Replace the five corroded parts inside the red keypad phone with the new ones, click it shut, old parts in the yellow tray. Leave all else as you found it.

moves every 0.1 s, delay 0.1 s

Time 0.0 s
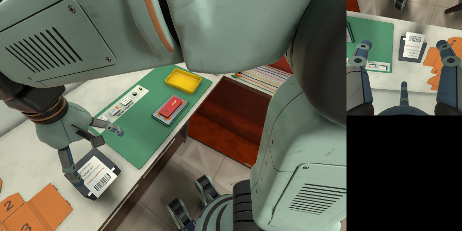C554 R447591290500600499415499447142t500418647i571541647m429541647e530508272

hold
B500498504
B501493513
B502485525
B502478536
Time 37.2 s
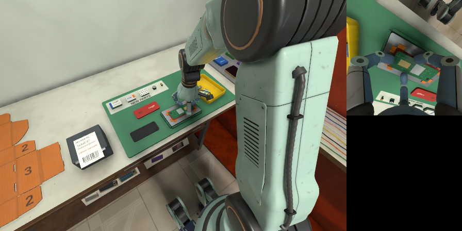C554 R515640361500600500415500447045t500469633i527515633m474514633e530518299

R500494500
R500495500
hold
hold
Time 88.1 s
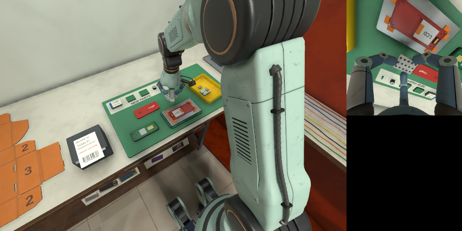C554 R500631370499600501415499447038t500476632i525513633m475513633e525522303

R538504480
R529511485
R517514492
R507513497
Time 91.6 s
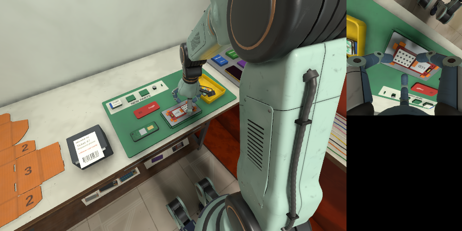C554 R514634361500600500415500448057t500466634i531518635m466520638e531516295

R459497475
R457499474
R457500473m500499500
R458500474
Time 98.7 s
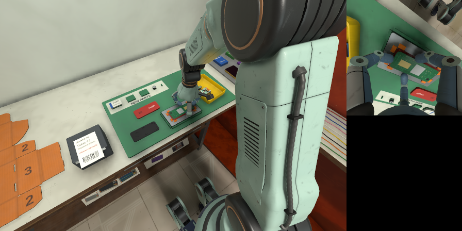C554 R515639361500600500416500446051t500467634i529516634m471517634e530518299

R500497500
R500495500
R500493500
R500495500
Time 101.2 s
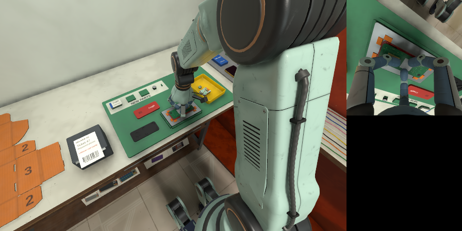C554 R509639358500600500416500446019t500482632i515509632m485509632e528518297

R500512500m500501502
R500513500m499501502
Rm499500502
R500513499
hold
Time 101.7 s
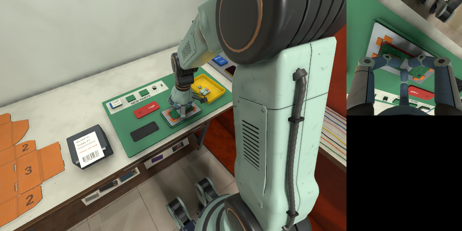C554 R509640358500600501416500447019t500482630i515509630m485509630e528518298

hold
R500511500t500499502i501500502m499501502
R500510500t500497502i503501502m497502502
R500507500t500495502i504502502m496503502
R500502499t500494503i505503503m495503503
R500494499t500493503i506503503m494503503
R498485499t500494503i506503503m494503503
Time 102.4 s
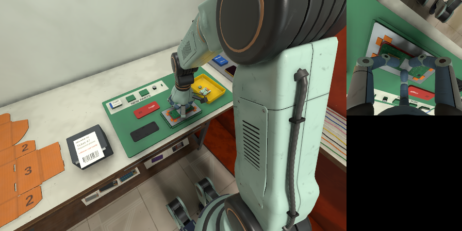C554 R509640357500600500416500446025t500479631i518510631m482510631e528518297

R488480493t500498501i502501501m498502501
R477480486m500501500
R468488480t500501500i499500500m501500500
R461496476
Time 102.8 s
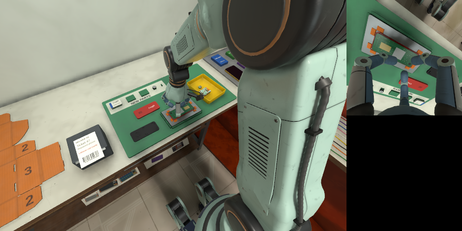C554 R502632353500600501416500446033t500475633i521512633m479513633e529515292

R458500474
R458501474
R459501473
R458500473
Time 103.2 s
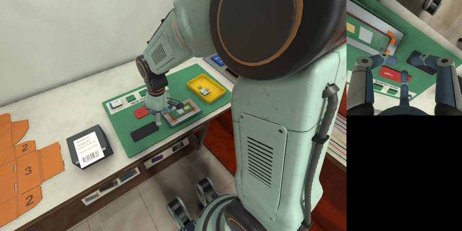C554 R484631341500600500416501446032t500476633i520512633m480512633e525514288

R459500475
R462501476
R471507482
R481514488
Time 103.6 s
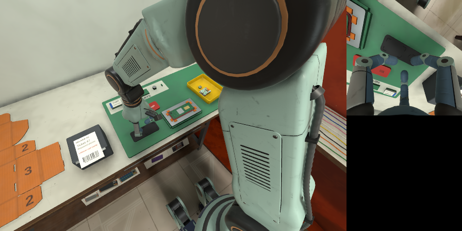C554 R467632330501600500416501446032t500476633i520512633m480512633e519515287

R490514494
R497511498
R499506500
hold
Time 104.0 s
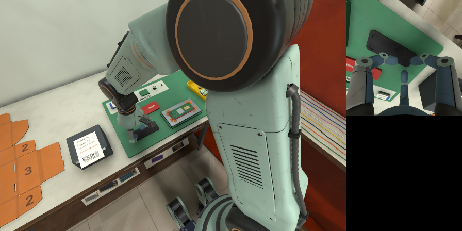C554 R463637328500600500416500446032t500476633i520512633m480512633e515518288

hold
hold
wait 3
R500505500
R500510500
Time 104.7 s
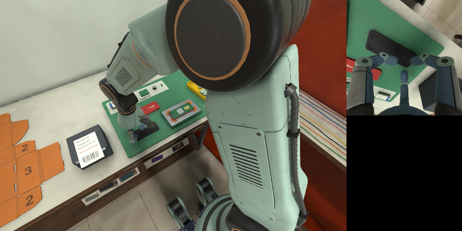C554 R463638328500600500416500446032t500476633i520512633m480512633e515518289

R500513500
R501512500500501500500
R501509500
R500506500
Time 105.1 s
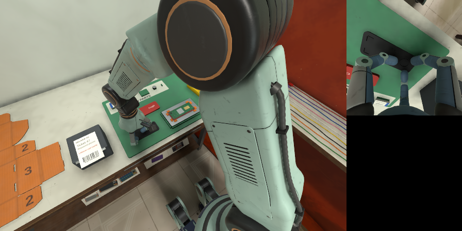C554 R463643328500600500415500447032t500476633i520512633m480512633e513520290

hold
Rt500501500
hold
Rm500499500
Rt500506500i495497500m505497500
Rt500512500i490494500m510494500
Ri490494500m510494500
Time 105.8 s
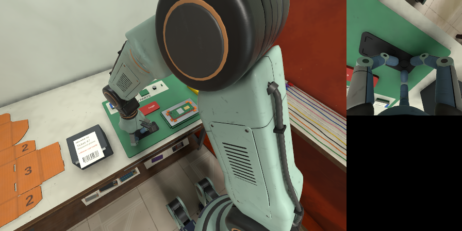C554 R463643328500600500415500447026t500480633i518511632m482511632e512520291

R500502500t500500499i498499499m502499499
Rt500502496i495497495m505497495
Rt500505494i491494491m509495491
Ri490495493
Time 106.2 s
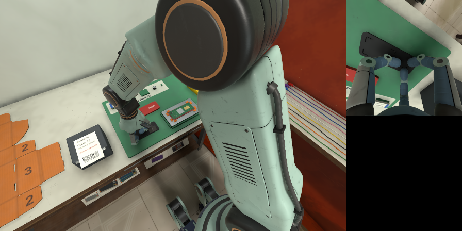C554 R463644328500600500415500447017t500483632i515508632m486508632e512520291

R500498500m509495494
R500495500
R501489500
R503483502
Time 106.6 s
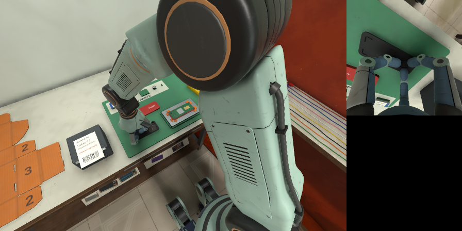C554 R463642328500600500415500447017t500484631i515508631m486508632e513520291

R512481508
R523483515
R532490520
R539497524
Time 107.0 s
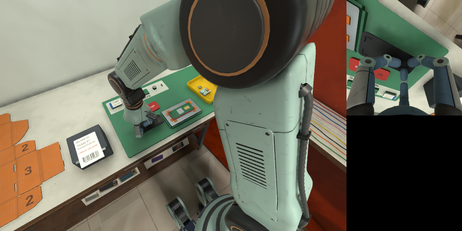C554 R470635333500600500415500447017t500484631i515508631m486508632e518516288

R541500526
R540500525
R539500524
R538500524
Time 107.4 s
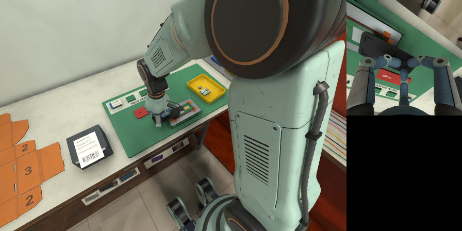C554 R488634344499600500415499447017t500484631i515508631m486508632e524515289

R532500520
R525501516
R516502510
R509503505
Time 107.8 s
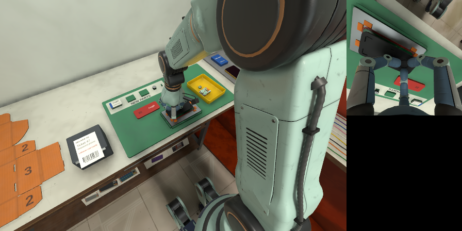C554 R500635352499600500415499447017t500484631i515508631m486508632e527515292

R504503502
hold
R500500500500499500500
hold
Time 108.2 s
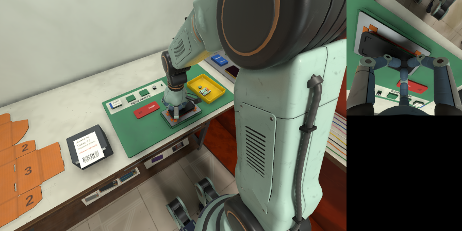C554 R502636353500600500415500447017t500484631i515508631m486508632e528516293

hold
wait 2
R500503500
R500505500500499501500
R500506500
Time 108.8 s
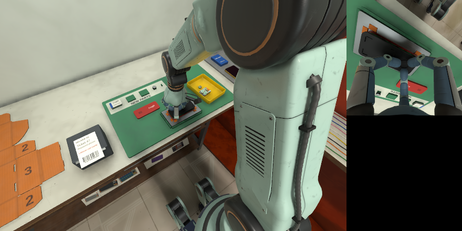C554 R502636353500600500416499446017t500484631i515508631m486508632e527516293

R500506500
R500506500i491494493m510496493
R500505500
R500503500
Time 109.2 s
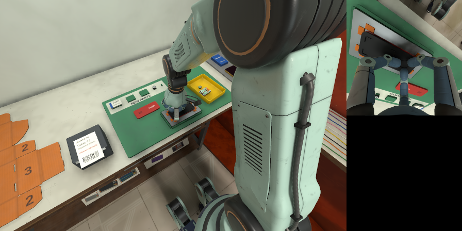C554 R502639353499600500416499446017t500484631i515508631m486508631e527517295

R500502500
R500503500
hold
R500503500
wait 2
R500505500
R500507500
R500509500
R500511500
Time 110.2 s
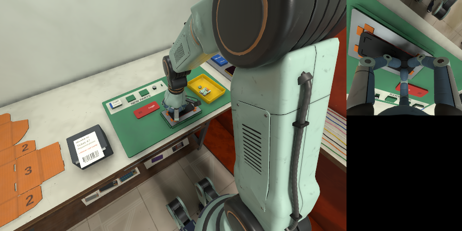C554 R502640353499600500416499446017t500484630i515508631m486508631e527517295

R500512500
R500514500
R500516500
R500516500
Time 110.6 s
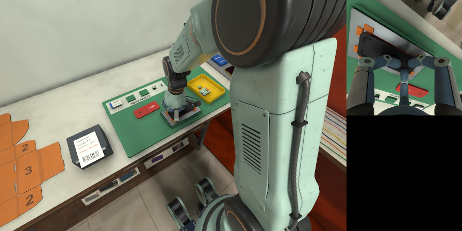C554 R502640353499600501416499446018t500484629i515509629m485508630e526517296

R500516500
R499516500
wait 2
R500514500t500503500i495497499m505497499
R500513500t500501500i499500500m501500500
R499510500t500499500i501500500m499500500
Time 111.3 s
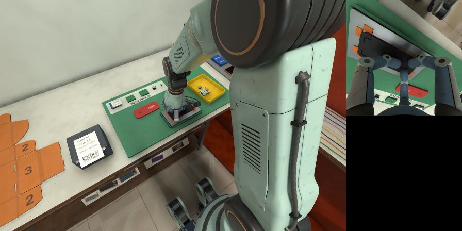C554 R502640353499600501416499446018t500483629i515509629m485508629e526517296

R499506500i500500501m500500501
R499497500i500500501m500500501
R499488501t500500501
R495479508
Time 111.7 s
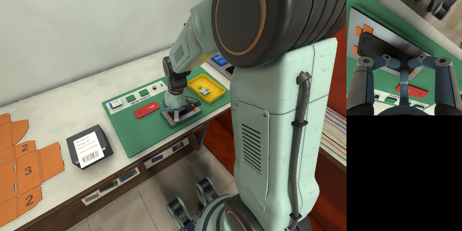C554 R502640353499600500416499446019t500482628i516509629m485508629e527517295

R490476518t500498502i501501502m498501502
R483485529500500499500t500497503i502501503m497502503
R478496537t500497503i502501503
R476500540t500498502i502501502
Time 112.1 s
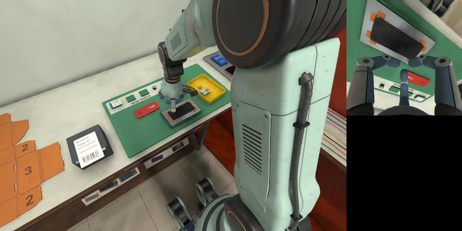C554 R498631360499600500416499446022t500481630i517509630m484509630e526518296

R476501540m499501501
R476501540501501500500t500499501
R476501540
R477500538
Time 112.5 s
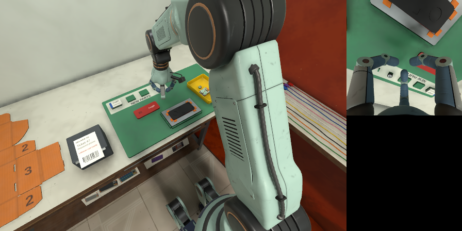C554 R487631378500600500416500446026t500479632i518510632m482510632e519528309

R478501536
R482504531
R487507522
R493509512
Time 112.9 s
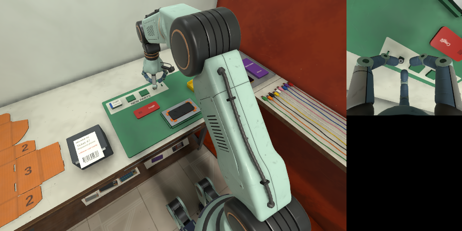C554 R477632393500600500416500446026t500479633i518510632m482511632e514541320

R497509505
hold
R500501500
hold
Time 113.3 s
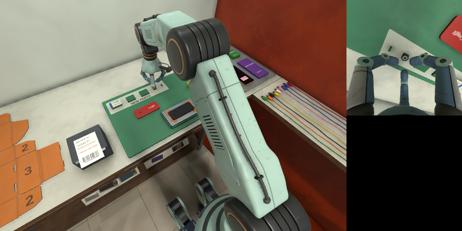C554 R475635397500600500416500446026t500479633i518510632m482511632e512546323

hold
hold
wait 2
R500505500
R499510499
